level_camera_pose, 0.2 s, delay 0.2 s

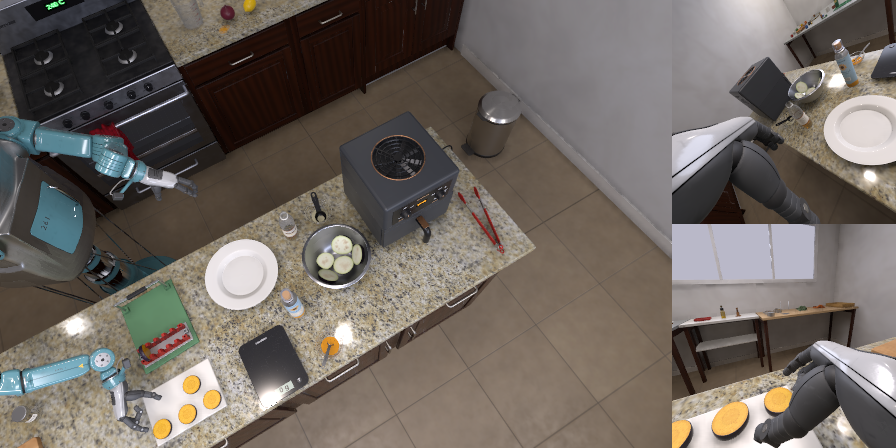R -672 1333 15, 69 69 -22, -20 -11 -97, 52, tips 15 1 125, 16 92 126, 7 43 74. L -606 1119 655, 0 100 0, -99 0 -12, 96, tips 15 12 123, 21 -106 124, 4 -106 125. Base. Camera 1418, -7 90 43, 100 8 0
R332833254569569478480489403052t500500500i500500500m500500500 L348780414500600500401500488096t500500500i500500500m500500500 B500500500

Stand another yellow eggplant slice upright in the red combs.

R333836249575561474473493404052
